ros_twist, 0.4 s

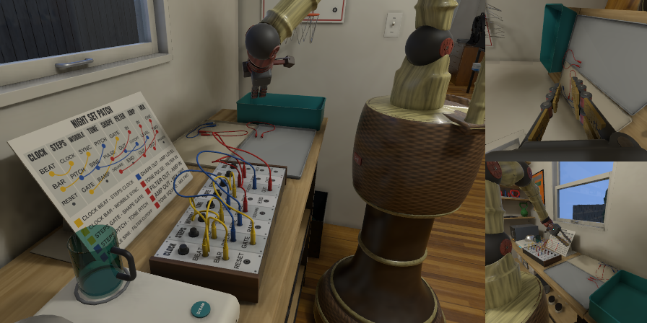R 558 -28 1090, -6 -81 -58, -9 58 -81, 24. Base. Camera 687 1012 1318, -7 -90 -42, -100 8 0

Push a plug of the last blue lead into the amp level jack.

twist: {linear: {x: 0.072, y: -0.223, z: -0.038}, angular: {x: 0.37, y: -0.90, z: -1.45}}
gripper: {position: 0.024}
cmd_vel: {linear: {x: 0.000, y: 0.000}, angular: {z: 0.000}}
